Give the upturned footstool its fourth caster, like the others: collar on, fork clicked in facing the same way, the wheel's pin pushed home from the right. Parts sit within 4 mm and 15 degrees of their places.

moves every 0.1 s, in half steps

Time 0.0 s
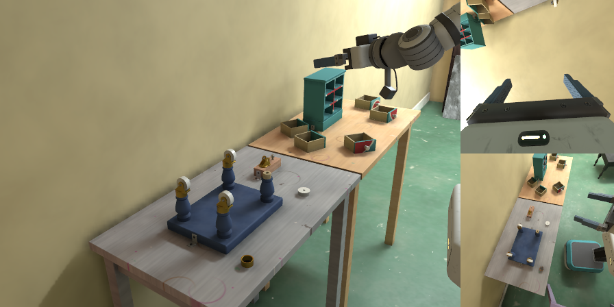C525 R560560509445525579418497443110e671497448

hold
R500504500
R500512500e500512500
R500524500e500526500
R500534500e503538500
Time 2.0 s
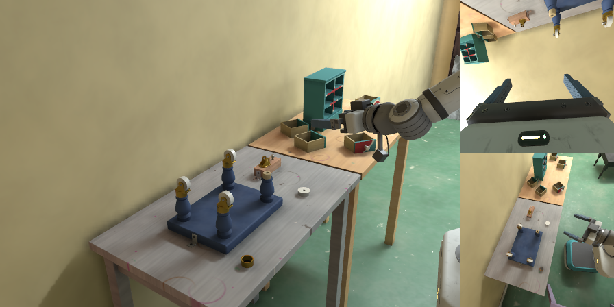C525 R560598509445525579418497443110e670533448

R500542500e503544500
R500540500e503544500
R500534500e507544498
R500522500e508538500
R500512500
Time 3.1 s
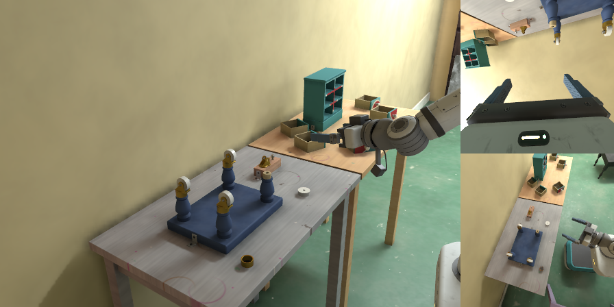C525 R560607508446526580417495445110e670545449

R463506475477520514460
R465510476474522514460
R468514476472524516460
R466518475472524516466
R466520475472522516500
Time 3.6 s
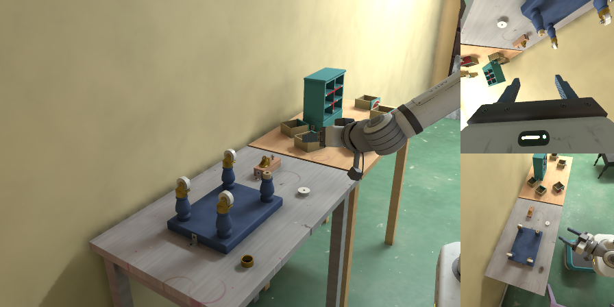C525 R551610502457538582410474465069e657543452

R468520476472522516500
R468522476472522516500
R468524476472524516500
R468524476472524516500
R468524476472524516500
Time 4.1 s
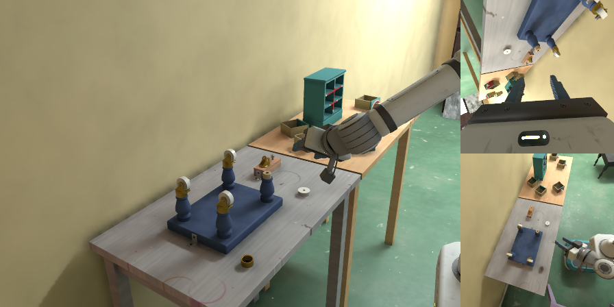C525 R542615496468553578411456493053e644543452

R468526476474522517500
R470526476474522517500
R470528476472522516500
R470528476472522516500
R470530476472524516500
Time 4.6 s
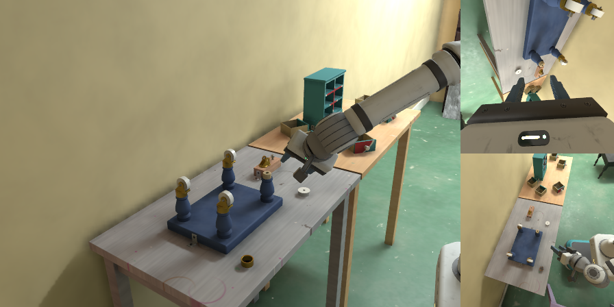C525 R534622489474567570419445522053e633544451

R470530476472524516500
R470530476472522516500
R470532476472522516500
R470530476472522516500
R470532476472524516500
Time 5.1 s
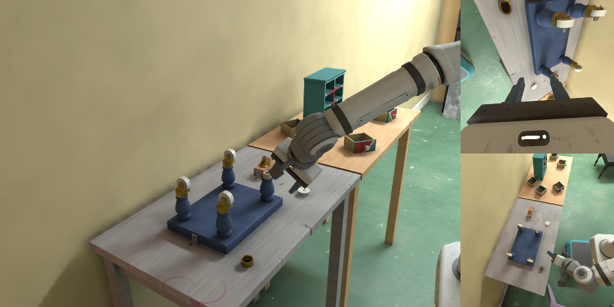C525 R527630483477579557435444552053e624546451

R470532476472524516500
R472534477472522516500
R472534477471522517500
R473534479471522517500
R473534479474524517500
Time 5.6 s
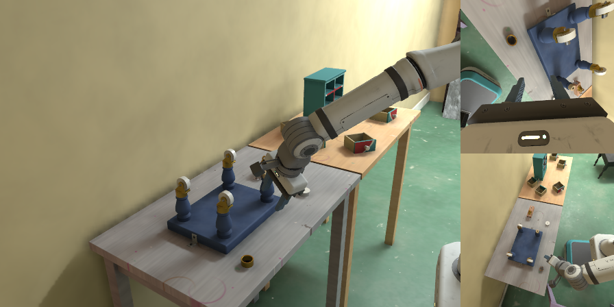C525 R520638478476587542454451574053e618548452

R475536477474524517500
R475536477472522516500
R475538480472522516500
R476538481472522516500
R478538480472522516500
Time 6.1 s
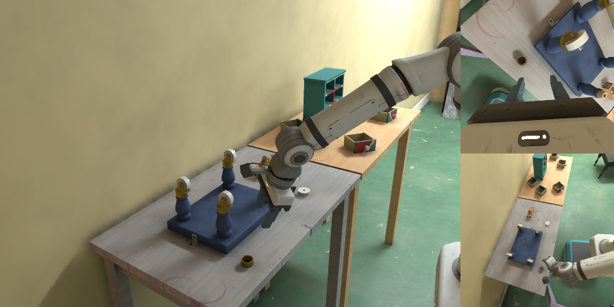C525 R512649472469592525479468593053e612551453

R479538481472522516500
R478538483472524516500
R481540485472524516500
R482540487472522516500
R484538488477520514500
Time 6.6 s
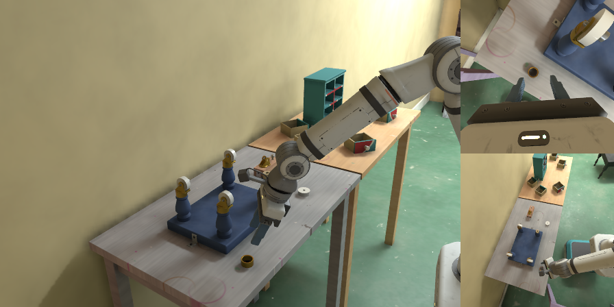C525 R507659468460591509502491600053e607553455

R487534491482516511500
R493522493490508508500
hold
hold
hold
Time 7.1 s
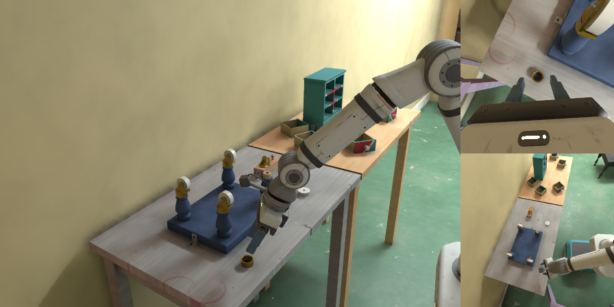C525 R505664466455589505509499600053e604554456

hold
R497520500499500499500
R492542500
R490558502
R490554502
R490540502
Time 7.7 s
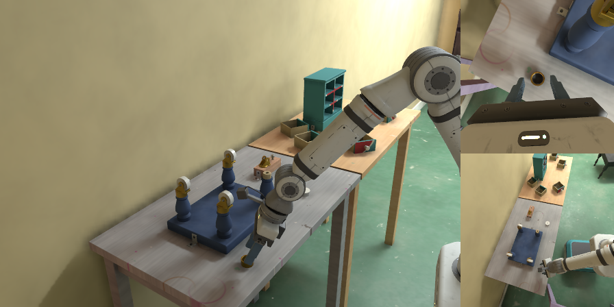C525 R503673466456590504509500600053e597558457

R486526501
R490512499
hold
hold
R501500501500500500460
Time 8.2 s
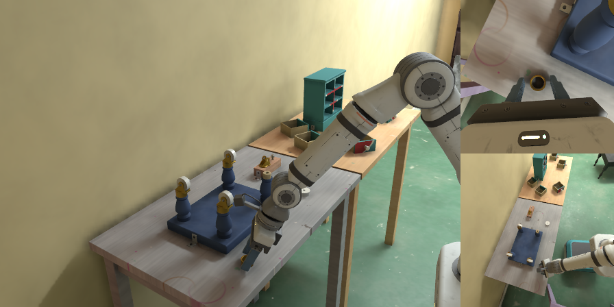C525 R501677466456590504509500600053e594560457

R501500501500500500460
R500500500500500500460
R500498500500500500460
R500500500500500500465
hold
hold
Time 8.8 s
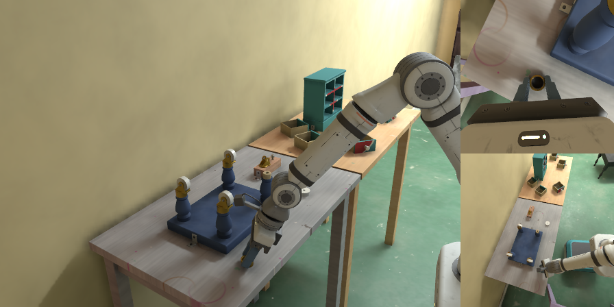C525 R501677467456590504509500600031e594560457

hold
R502482507
R504462517
R509438532500502500500
R514428545
R516422560
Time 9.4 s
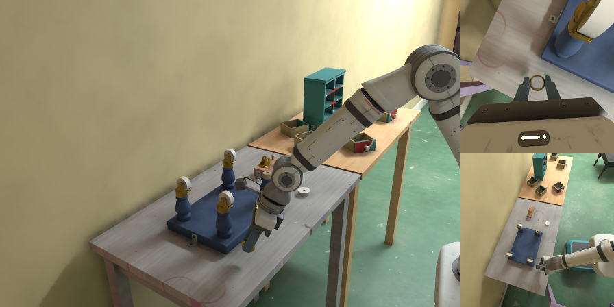C525 R503666473456590504510500599031e601556459

R518426570
R520434580500502500500
R523440585
R523448591
R523454594
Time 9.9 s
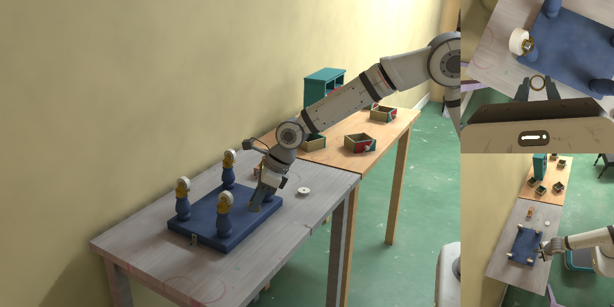C525 R508651491456590505511500599031e611552465

R525462595500502500500
R526466596
R526472599
R525478601
R525488595500502500500
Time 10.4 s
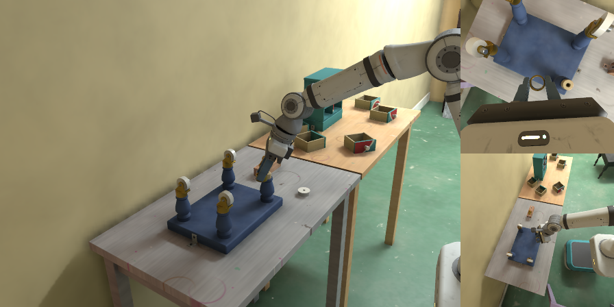C525 R515642516456590505512500599031e614552473

R523494582
R517500564501502501500
R512504543
R507504522
hold
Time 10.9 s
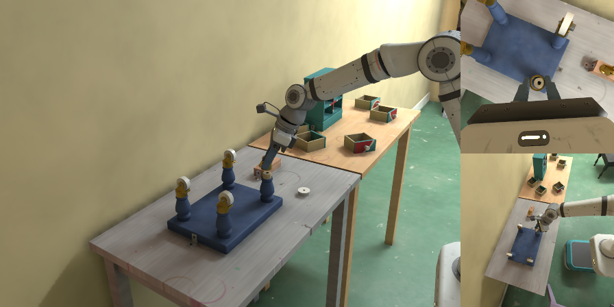C525 R519642533456590506513500599031e614554479

hold
hold
hold
R500510500
R501518501500502500500
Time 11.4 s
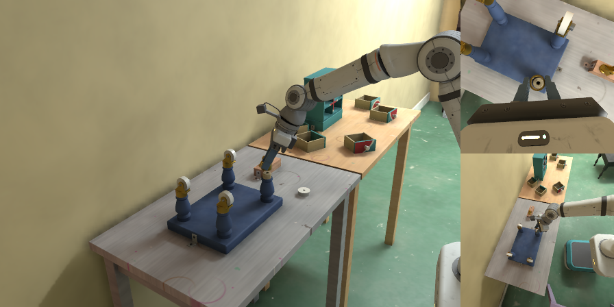C525 R519643533456589506513500599031e614554479

R503522500
R501520499
R500522500
R500526500
R500530500
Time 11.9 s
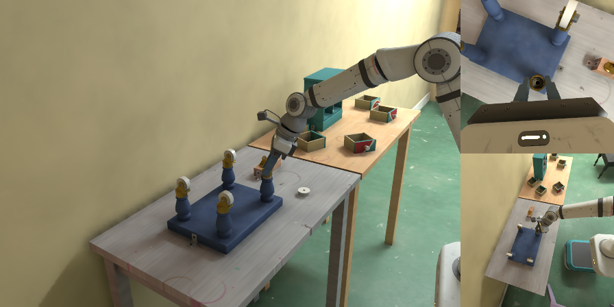C525 R520647533456589506514500599031e612555480

R500532500
R499530499
R499528499
hold
hold
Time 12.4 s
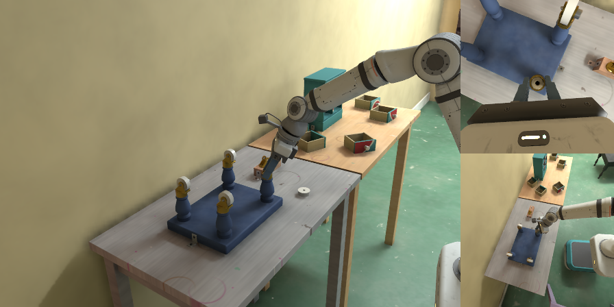C525 R520650533454589507514499599031e612555481

hold
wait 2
R500516500
R501506499498500496516
R501502499
hold
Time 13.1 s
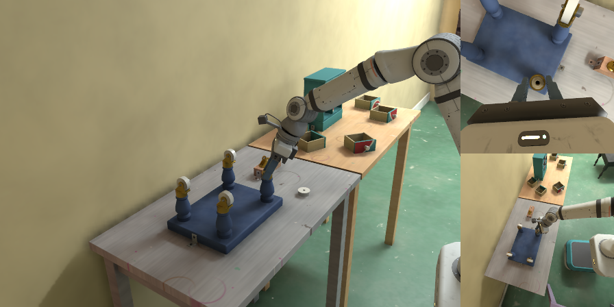C525 R520650533456589506514500599041e612555480

hold
R500496500
R500486500
R500472506500498500500
R503462524500488500500
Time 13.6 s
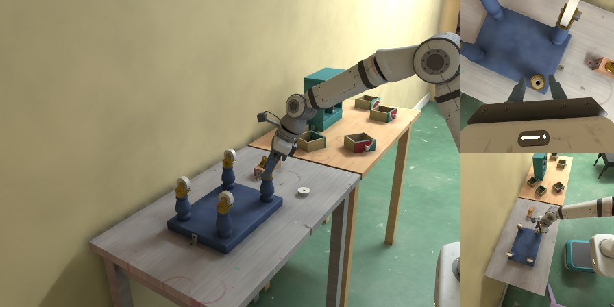C525 R520647533456590506513500599047e613555480

R501460550499478501500
R501466579497470503500
R504476600499468504496
R507492612499468504500
R506504613500470503500
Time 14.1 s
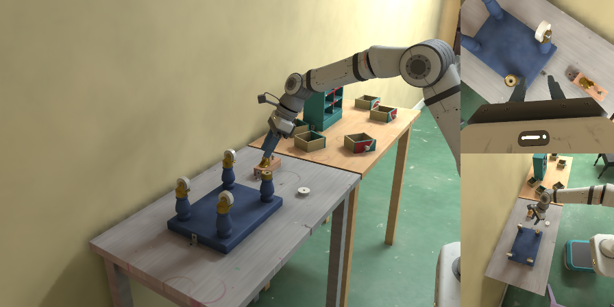C525 R521640551454589496492501600043e610562494

R504516612500470503500
R506526610499470504500
R507538606499470504500
R505546602499470504500
R504552585502470504500
